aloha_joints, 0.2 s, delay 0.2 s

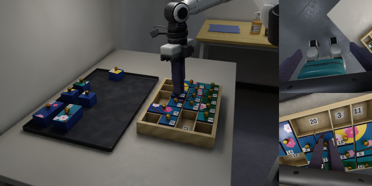R joints 71 134 -85 126 102 -78 67, 142 -507 75, -2 12 -99, -97 -24 -1, 12. L joints 137 4 -88 84 -43 98 -95, 301 -53 362, 0 0 -100, 0 -100 0, 128. Torso joints 364. Base. Camera 698 57 484, -50 -72 -48, -82 57 -1
[2.390, 0.063, -1.539, 1.474, -0.758, 1.706, -1.655, 1.00, 1.240, 2.332, -1.477, 2.201, 1.786, -1.359, 1.168, 0.10, 0.364, 0.000, 0.000, 0.000]

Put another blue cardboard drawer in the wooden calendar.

[2.389, 0.063, -1.540, 1.477, -0.759, 1.704, -1.654, 1.00, 1.263, 2.320, -1.524, 2.198, 1.754, -1.342, 1.173, 0.00, 0.365, 0.000, 0.000, 0.000]
